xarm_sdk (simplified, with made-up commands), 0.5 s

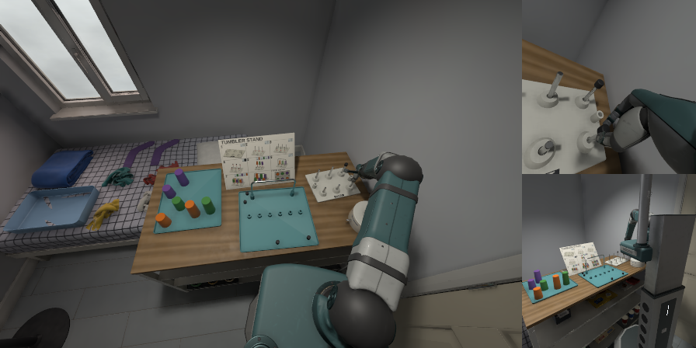R 725 -200 103, 0 0 -100, 95 -31 0, 5, tips 15 32 124, 16 59 126, 6 45 63. Base. Camera 13 187 959, 60 12 -79, 20 -98 0
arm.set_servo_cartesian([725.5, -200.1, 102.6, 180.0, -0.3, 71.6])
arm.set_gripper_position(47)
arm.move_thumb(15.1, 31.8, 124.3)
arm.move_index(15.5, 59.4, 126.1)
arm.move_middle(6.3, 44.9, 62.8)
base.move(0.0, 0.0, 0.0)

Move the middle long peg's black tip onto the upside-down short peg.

arm.set_servo_cartesian([723.6, -205.6, 97.3, 180.0, -0.3, 71.1])
arm.set_gripper_position(0)
arm.move_thumb(15.6, 41.5, 121.9)
arm.move_index(17.6, 49.3, 122.9)
arm.move_middle(6.2, 45.1, 62.4)
